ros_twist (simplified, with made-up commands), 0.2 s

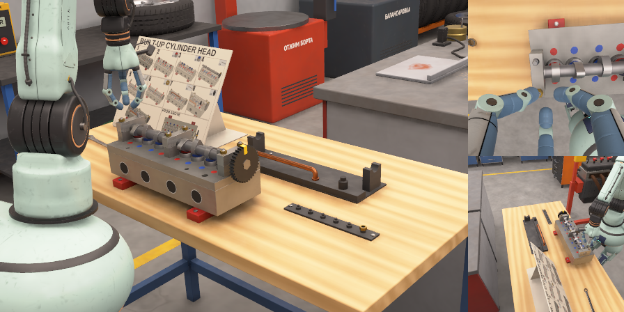R 343 145 201, 1 1 -100, -73 -68 -1, 22, tips 0 -19 147, 17 10 147, -16 9 147. Base. Camera -793 -885 655, 78 50 -38, 51 -86 -6

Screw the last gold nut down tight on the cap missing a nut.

twist: {linear: {x: 0.097, y: -0.195, z: -0.008}, angular: {x: -0.02, y: 0.03, z: 0.66}}
gripper: {position: 0.022}
thumb: {thumb_x: 0.000, thumb_y: 0.000, thumb_z: 0.000}
index: {index_x: 0.000, index_y: 0.000, index_z: 0.000}
middle: {middle_x: 0.000, middle_y: 0.000, middle_z: 0.000}
cmd_vel: {linear: {x: 0.000, y: 0.000}, angular: {z: 0.00}}
